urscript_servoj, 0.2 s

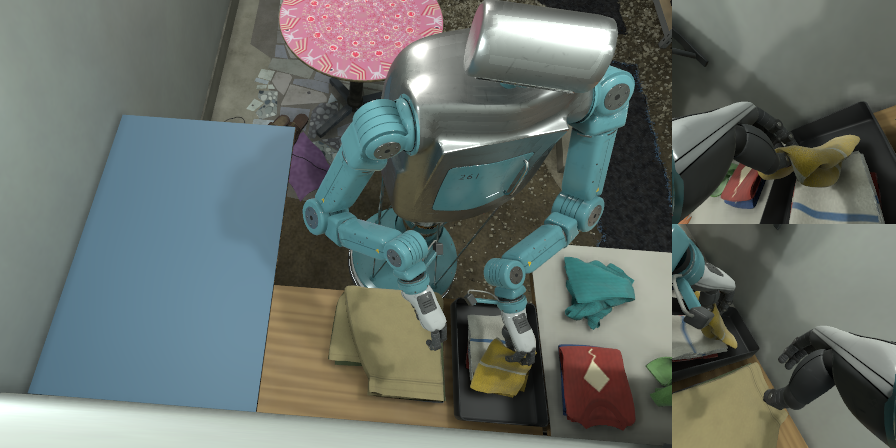R joints 5 24 -13 141 12 -86 20, 406 -196 229, 20 3 -98, 96 17 20, 46, tips 15 16 124, 21 78 125, 4 77 125. L joints 36 8 -67 94 -24 -83 79, 503 10 134, 36 1 -93, -91 -18 -36, 1, tips 6 -38 123, 26 -50 124, 3 -60 126. Torso joints 373. Base. Camera 525 -456 1213, -39 11 -92, 23 97 2
servoj([0.0831, 0.4268, -0.2353, 2.4654, 0.2077, -1.4925, 0.3521]) # right
rq_move(132) # right
set_thumb([0.015, 0.016, 0.124]) # right
set_index([0.021, 0.078, 0.125]) # right
set_middle([0.004, 0.077, 0.125]) # right
servoj([0.6218, 0.1362, -1.1608, 1.6337, -0.4276, -1.4496, 1.3757]) # left
rq_move(251) # left
set_thumb([0.006, -0.038, 0.123]) # left
set_index([0.026, -0.050, 0.124]) # left
set_middle([0.003, -0.060, 0.126]) # left
set_torso([0.373])
set_base([0.000, 0.000, 0.0000])

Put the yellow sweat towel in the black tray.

set_thumb([0.015, 0.016, 0.125]) # right
set_index([0.021, 0.077, 0.126]) # right
set_middle([0.005, 0.077, 0.126]) # right
servoj([0.5837, 0.1525, -1.1817, 1.6544, -0.4813, -1.4536, 1.4106]) # left
rq_move(255) # left
set_thumb([0.018, -0.068, 0.111]) # left
set_index([0.019, -0.036, 0.116]) # left
set_middle([0.004, -0.046, 0.120]) # left
set_base([0.000, 0.000, -0.0003])
